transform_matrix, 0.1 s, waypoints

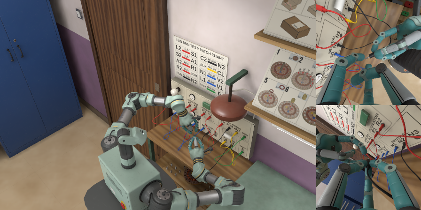R 531 111 194, 57 81 13, 14 7 -99, 6, tips 0 -12 146, 10 6 147, -9 5 146. L 544 142 223, 25 -29 -92, -58 -81 10, 29, tips 0 -29 102, 17 -9 147, -17 -9 146. Base. Camera -363 -879 1551, 43 65 -63, 80 -59 -7
right matrix: 0.813 0.136 0.566 0.531 -0.578 0.069 0.813 0.111 0.072 -0.988 0.135 0.194; gripper: 0.006; thumb: 0.000 -0.012 0.146; index: 0.010 0.006 0.147; middle: -0.009 0.005 0.146
left matrix: 0.777 -0.577 0.251 0.544 -0.509 -0.811 -0.288 0.142 0.370 0.096 -0.924 0.223; gripper: 0.029; thumb: 0.000 -0.029 0.102; index: 0.017 -0.009 0.147; middle: -0.017 -0.009 0.146
base: 0.000 0.000 0.000

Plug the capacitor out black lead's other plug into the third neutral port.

right matrix: 0.469 0.232 0.852 0.540 -0.731 -0.439 0.522 0.109 0.495 -0.868 -0.036 0.150; gripper: 0.007; thumb: 0.000 0.007 0.135; index: -0.012 -0.009 0.130; middle: 0.011 -0.008 0.131
left matrix: 0.964 -0.079 0.253 0.516 -0.080 -0.997 -0.005 0.201 0.253 -0.016 -0.967 0.234; thumb: 0.000 -0.028 0.103; middle: -0.018 -0.009 0.146
base: 0.000 0.000 -0.001
